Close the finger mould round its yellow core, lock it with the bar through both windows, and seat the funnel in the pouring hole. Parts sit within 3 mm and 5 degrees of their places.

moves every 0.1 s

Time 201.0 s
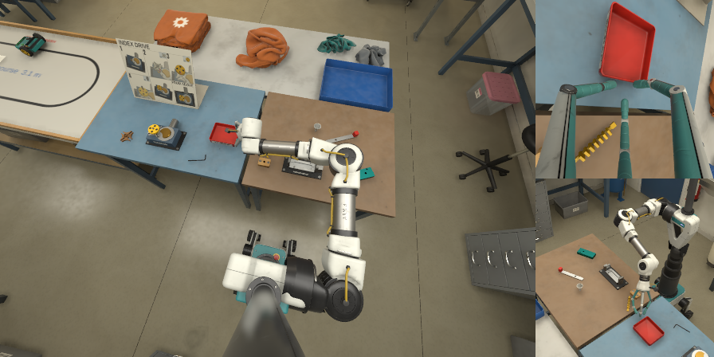C569 R462718394471585545551474582036t500476700i521512700m479512700e561638315

R526493490487511498500t500499500
R531490488486513498500
R534489487485513498500e509486496
R535490486485514497500
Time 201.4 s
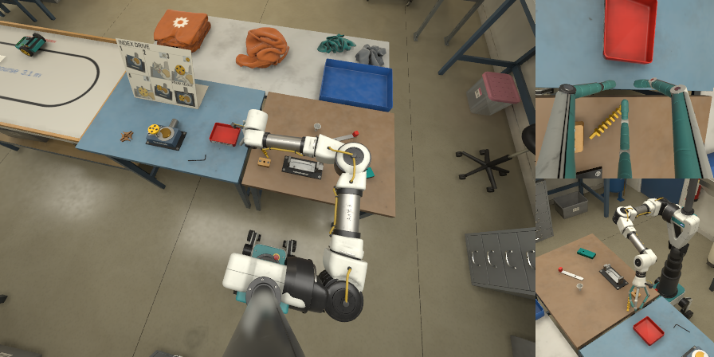C569 R473715389478592534563487576039t500474700i523513700m478513700e564635314

R534491487485514496500
R532494487486515496500
R530497489486515495500
R527500490487515495500
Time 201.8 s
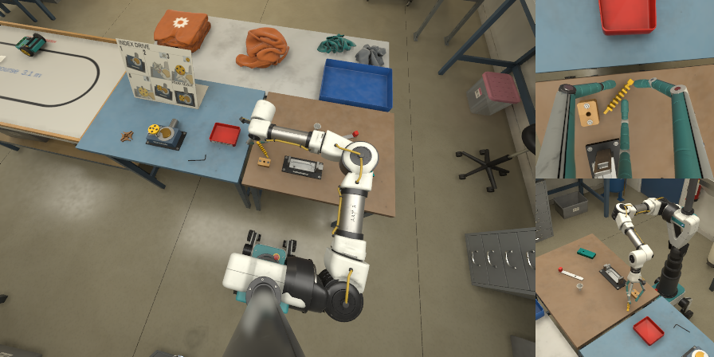C569 R486714385487597521576496565039t500474700i523513700m478513700e567631313

R522503491488513495500
R515506493490511495500
R510506496492509496500
R504504497
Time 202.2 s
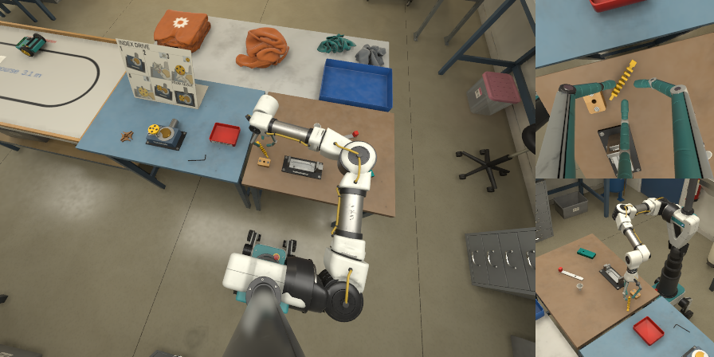C569 R493716381494599509584500554039t500474700i523513700m478513700e565632313

R501502498
hold
hold
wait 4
R498499500
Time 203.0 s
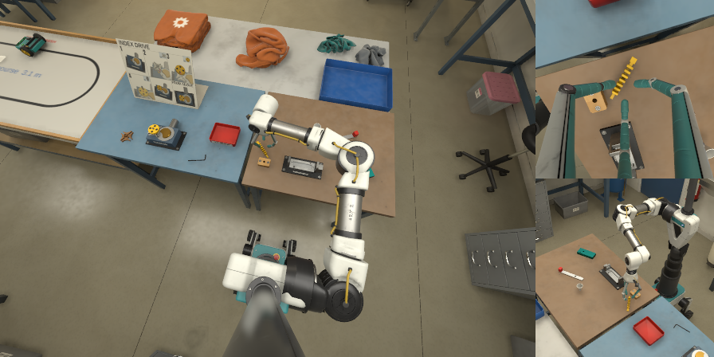C569 R493716381495600508585500552039t500474700i523513700m478513700e564632313

hold
hold
hold
hold
R499510500
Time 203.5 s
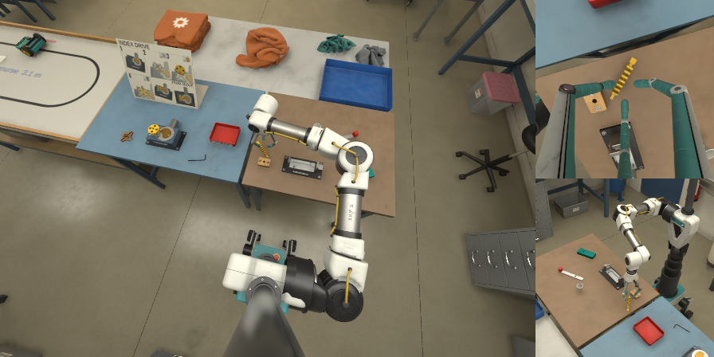C569 R493716381495600508585500552039t500474700i523513700m478513700e564632313

R498521500e495511504
R498527500e494514505
R497524501e495511503
R497519500500501500500e496512503
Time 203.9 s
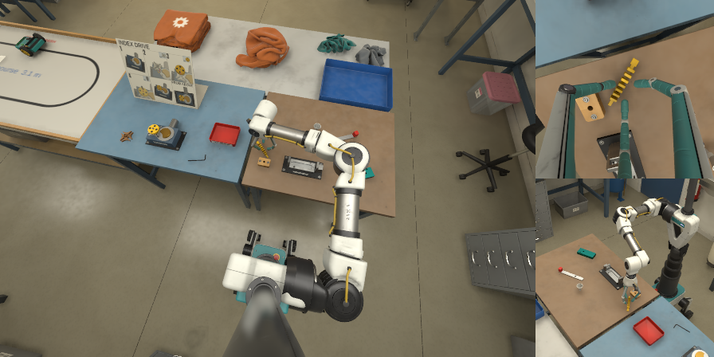C569 R493725382495600507585500552039t500474700i523513700m478513700e563635314

R498516500
R499511499
hold
hold
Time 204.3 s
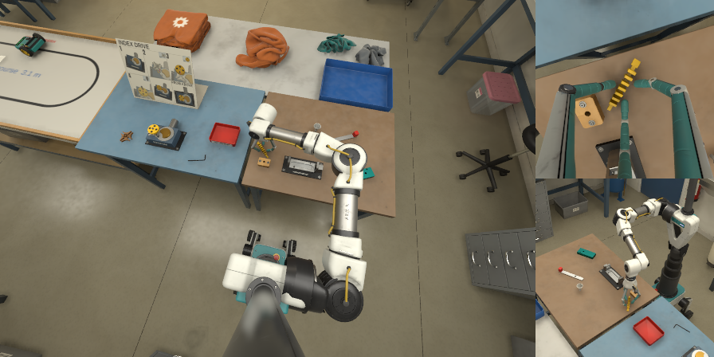C569 R493729381495600507586500552039t500474700i523513700m478513700e562638314

hold
Rt500506500i495497500m505497500
Rt500511500i490494500m510494500
Rt500503499i496498499m504498499
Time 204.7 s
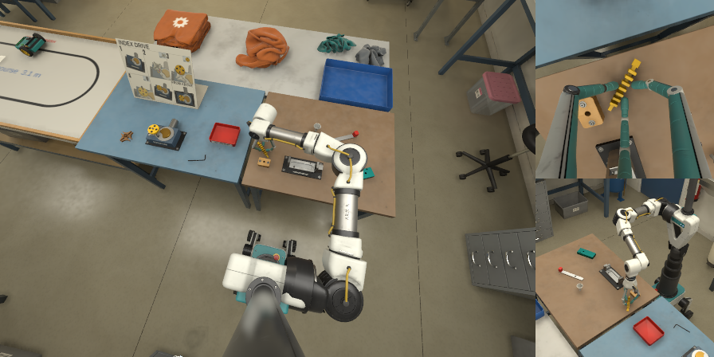C569 R493729381495600507586500552024t500482700i516509700m484509700e562638315

Rt500507498i490494497m510494497
Rt500501500i497498500m500499500
Rt500502500i497498500m503498500
Rt500506498i495497498m507495498
